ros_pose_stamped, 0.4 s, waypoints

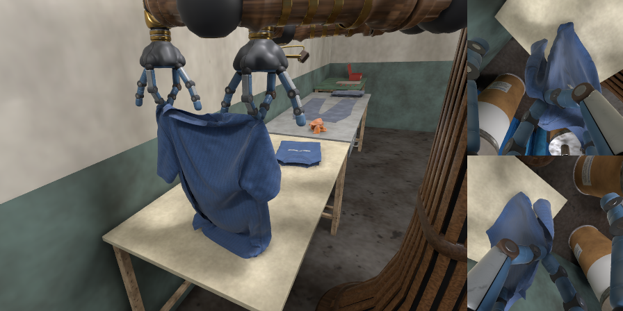R 450 307 1321, 1 10 -99, 20 97 10, 0, tips 0 -10 175, 116 0 177, 0 6 171, -116 0 177. L 764 290 1334, 1 9 -100, 0 -100 -9, 0, tips 0 11 174, 116 0 177, 0 -9 173, -116 0 177. Base. Camera 209 926 1492, 42 -82 -39, -90 -44 -6
right_pose: {position: {x: 0.4497, y: 0.3069, z: 1.3210}, orientation: {x: -0.103, y: -0.993, z: -0.051, w: 0.000}}
right_gripper: {position: 0.0000}
right_thumb: {thumb_x: 0.0000, thumb_y: -0.0104, thumb_z: 0.1745}
right_index: {index_x: 0.1156, index_y: -0.0001, index_z: 0.1773}
right_middle: {middle_x: -0.0002, middle_y: 0.0057, middle_z: 0.1713}
right_ring: {ring_x: -0.1161, ring_y: 0.0002, ring_z: 0.1766}
left_pose: {position: {x: 0.7641, y: 0.2898, z: 1.3343}, orientation: {x: -0.999, y: 0.001, z: -0.003, w: 0.047}}
left_gripper: {position: 0.0000}
left_thumb: {thumb_x: 0.0000, thumb_y: 0.0109, thumb_z: 0.1743}
left_index: {index_x: 0.1162, index_y: 0.0000, index_z: 0.1766}
left_middle: {middle_x: 0.0004, middle_y: -0.0085, middle_z: 0.1726}
left_ring: {ring_x: -0.1159, ring_y: 0.0001, ring_z: 0.1767}
base: {forward: 0.0000, left: 0.0000, turn_left: 0.000}

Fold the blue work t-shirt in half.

right_pose: {position: {x: 0.4503, y: 0.3072, z: 1.3556}, orientation: {x: -0.103, y: -0.993, z: -0.049, w: 0.002}}
right_thumb: {thumb_x: 0.0000, thumb_y: 0.0059, thumb_z: 0.1630}
right_index: {index_x: 0.1154, index_y: -0.0001, index_z: 0.1774}
right_middle: {middle_x: 0.0002, middle_y: -0.0134, middle_z: 0.1565}
right_ring: {ring_x: -0.1166, ring_y: 0.0002, ring_z: 0.1767}
left_pose: {position: {x: 0.7642, y: 0.2900, z: 1.3693}, orientation: {x: -0.999, y: 0.003, z: -0.005, w: 0.046}}
left_thumb: {thumb_x: 0.0000, thumb_y: -0.0037, thumb_z: 0.1635}
left_index: {index_x: 0.1162, index_y: 0.0000, index_z: 0.1767}
left_middle: {middle_x: 0.0000, middle_y: 0.0145, middle_z: 0.1554}
left_ring: {ring_x: -0.1156, ring_y: 0.0001, ring_z: 0.1769}
base: {forward: 0.0000, left: -0.0005, turn_left: 0.000}
